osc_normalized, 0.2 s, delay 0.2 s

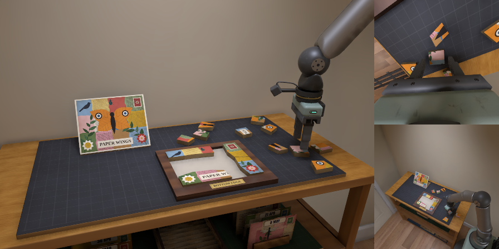R 387 -126 57, -1 0 -100, -34 -94 0, 59. Base. Camera 942 545 449, -28 -87 -40, -95 30 1

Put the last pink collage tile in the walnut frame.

[0.001, 0.000, -0.063, 0.000, 0.000, 0.000, -0.07, 0.000, 0.000, 0.000]
